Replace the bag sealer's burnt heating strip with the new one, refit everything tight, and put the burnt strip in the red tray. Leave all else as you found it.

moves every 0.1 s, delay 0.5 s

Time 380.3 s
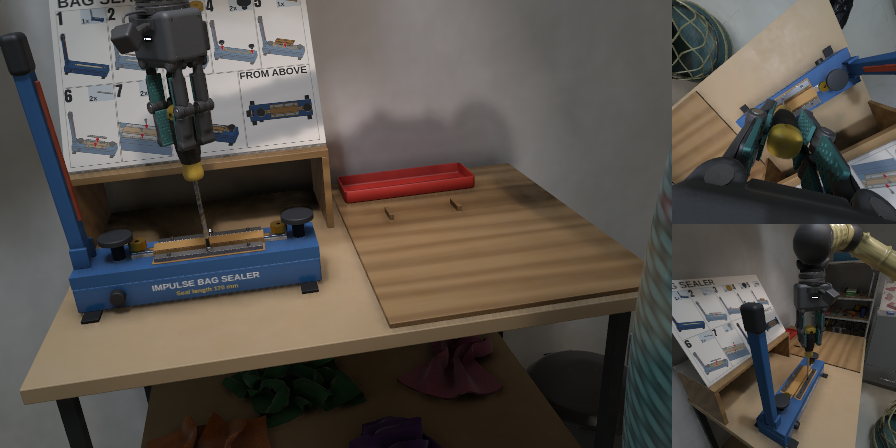C524 R451549445500600499433500574031e568472463

R502505501501556500500e494478478
R502505501500556499500e493479476
R502505500500557499500e491479473
R502505499500558499500e490478471
R503505499500559499500e489478468
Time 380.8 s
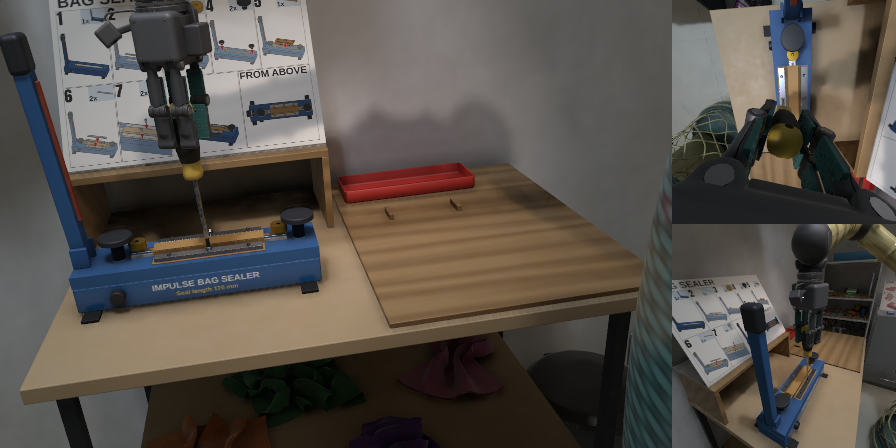C524 R450549446500600500531501595031e567461454

R502505499500559499500e488480467
R502505499500559499500e486482464
R502505499500558499500e484482461
R503504498500558499500e482484459
R503504498500559498500e480486457
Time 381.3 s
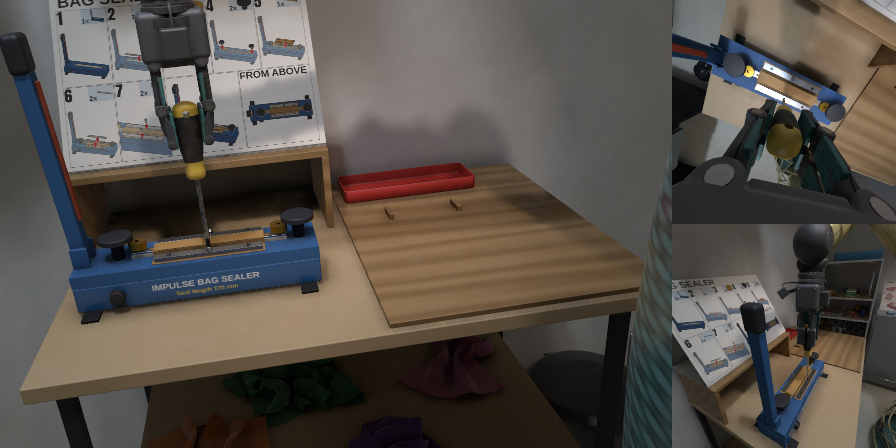C524 R451549446499600500598501518031e564448441

R502504498500560498500e478490456
R501504497500559498500e477493455
R501504498501543498500e480496464
R501504499501520498500e486498477
Re491501487
